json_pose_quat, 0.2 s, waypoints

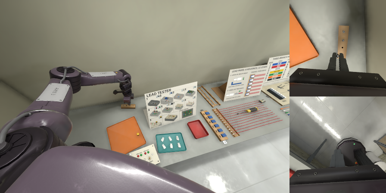R 130 -449 156, 1 1 -100, -99 12 -1, 0. L 529 312 89, 0 0 -100, 95 30 0, 8. Base. Head 20 50. Camera 127 26 756, 60 22 -77, 34 -94 0
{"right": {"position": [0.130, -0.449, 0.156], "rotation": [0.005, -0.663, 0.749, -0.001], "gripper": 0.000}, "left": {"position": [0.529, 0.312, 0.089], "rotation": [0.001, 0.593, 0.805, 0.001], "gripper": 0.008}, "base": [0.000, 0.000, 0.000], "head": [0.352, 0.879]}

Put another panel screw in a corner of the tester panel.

{"right": {"position": [0.129, -0.449, 0.156]}, "left": {"position": [0.490, 0.284, 0.098], "rotation": [0.000, 0.593, 0.805, -0.001], "gripper": 0.000}}
